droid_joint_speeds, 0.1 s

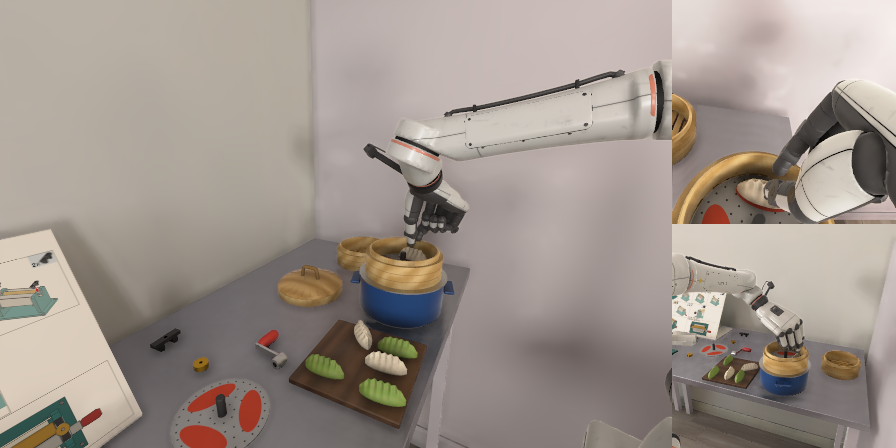R joints -10 -2 104 -77 97 93, 568 -97 182, 30 -15 -94, -15 -98 11, 0, tips 22 52 177, 23 81 179, 9 62 105, -14 57 94, -30 56 85. Torso joints 363. Base. Camera 228 555 428, 65 -70 -29, -73 -68 0

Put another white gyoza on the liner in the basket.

[-0.37, -0.26, 0.07, 0.04, 0.30, -0.20, 1.00, 0.000, 0.000, 0.000, 0.000, 0.000, 0.000, 0.000, 0.000, 0.000, 0.000, 0.000, 0.000, 0.000, 0.000, 0.000, 0.000, 0.000, 0.000, 0.00]
